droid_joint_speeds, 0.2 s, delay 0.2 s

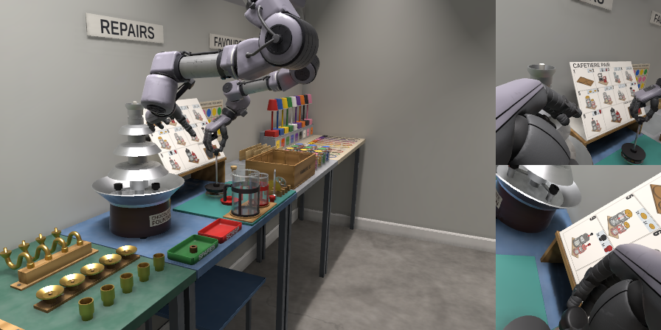R joints -14 28 91 60 -55 -60, 345 -362 205, -1 -1 -100, 67 74 -1, 19, tips 14 29 124, 22 62 125, 5 62 125, -12 42 56, -28 39 51. L joints -45 6 131 69 -55 -30, 201 82 361, -6 -73 -68, -92 31 -25, 96, tips 15 11 123, 26 -103 125, 5 -104 125, -16 -104 122, -40 -101 104. Torso joints 767. Base. Camera -460 1006 513, 43 -88 -23, -90 -44 1

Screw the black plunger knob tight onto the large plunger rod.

[-0.14, -0.59, -0.02, -2.21, 0.37, 2.73, 0.96, 0.000, 0.000, 0.000, 0.000, 0.000, 0.000, 0.000, 0.000, 0.000, 0.000, 0.000, 0.000, 0.000, 0.000, 0.000, 0.00, 0.00, 0.00, 0.00, 0.00, 0.00, 0.00, 0.000, 0.000, 0.000, 0.000, 0.000, 0.000, 0.000, 0.000, 0.000, 0.000, 0.000, 0.000, 0.000, 0.000, 0.000, 0.000, 0.000, 0.000, 0.00]
